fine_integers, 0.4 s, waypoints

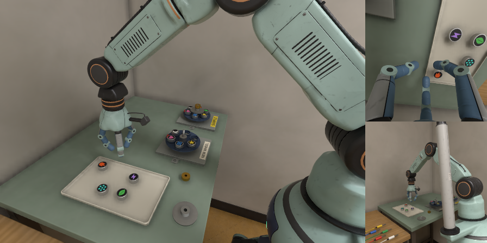R 545 103 67, 0 0 -100, 15 99 0, 36, tips 0 -26 146, 22 13 146, -23 13 146. Base. Camera 171 424 456, 38 -77 -51, -88 -47 7
54546,10330,6696,-2312,-31307,19,3559,0,-2566,14629,2221,1291,14625,-2257,1298,14648,0,0,0

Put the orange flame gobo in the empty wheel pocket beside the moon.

57569,15383,5092,-7536,-30513,-8,3527,0,-2576,14628,2198,1310,14618,-2266,1314,14643,-43,17,0
